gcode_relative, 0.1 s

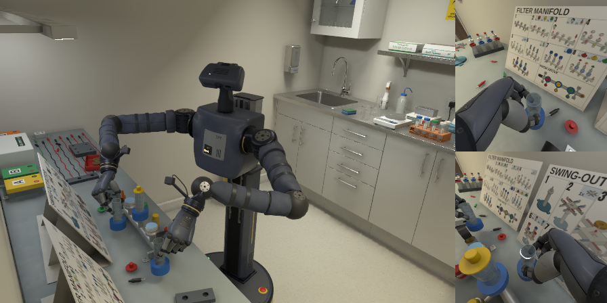R 597 -40 120, -9 53 -84, 99 17 1, 15, tips 15 26 124, 15 67 125, 7 44 66, -10 40 58, -21 40 53. L 644 247 115, 35 -42 -84, -77 -64 0, 14, tips 15 -26 124, 15 -67 125, 7 -43 65, -9 -41 58, -21 -40 53. Base. Camera 1217 929 793, -73 -57 -38, -63 78 4

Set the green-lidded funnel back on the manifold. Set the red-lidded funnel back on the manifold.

T1 G91 G1 X-7.0 Y-3.5 Z20.5 A0.0 B0.0 C1.2 S0.5
T1 M100 (middle) 0.0 0.5 -1.5
T1 M100 (ring) -0.4 0.8 -1.0
T2 G91 G1 X-2.4 Y-4.3 Z20.9 A0.0 B0.0 C-0.2 S0.5
T2 M100 (middle) 0.0 -1.0 -1.5
T2 M100 (ring) -0.9 -0.7 -1.4
